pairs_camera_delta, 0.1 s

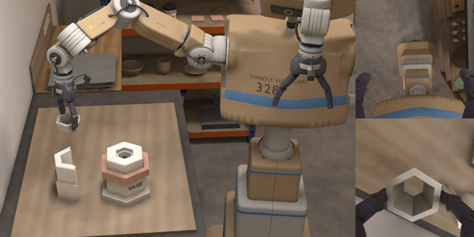R -347 6 1745, -2 84 55, 55 47 -69, 63, tips 0 -42 146, 0 37 147. L 340 -43 1498, -1 84 54, -100 -5 7, 126, tips 0 75 146, 0 -74 147. Base. Camera 1122, 1 -84 -54

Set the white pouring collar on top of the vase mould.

R: position x=+38 y=+1 z=-45 rotation rx=-0.2 ry=-0.2 rz=-0.6 grip=-15 thumb thumb_x=+0 thumb_y=+17 thumb_z=-2 index index_x=+0 index_y=-25 index_z=-5 | L: position x=+0 y=+0 z=+0 | base forward=+0 left=+0 turn_left=+0.0
